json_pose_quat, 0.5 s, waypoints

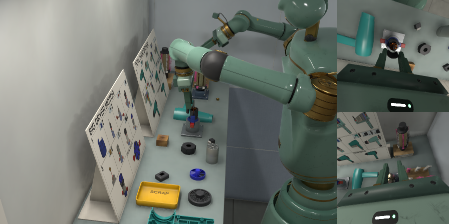R 483 -459 205, 77 6 -64, 8 -100 0, 24. L 499 -73 121, -17 0 -99, -1 100 0, 31. Base. Camera 384 1412 851, 11 -88 -46, -99 -14 3
{"right": {"position": [0.483, -0.459, 0.205], "rotation": [0.015, -0.905, -0.035, -0.423], "gripper": 0.024}, "left": {"position": [0.499, -0.073, 0.121], "rotation": [0.086, 0.003, -0.996, 0.001], "gripper": 0.031}, "base": [0.000, 0.000, 0.000]}

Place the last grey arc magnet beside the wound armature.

{"left": {"position": [0.494, -0.073, 0.110], "rotation": [0.090, 0.002, -0.996, 0.007], "gripper": 0.000}}
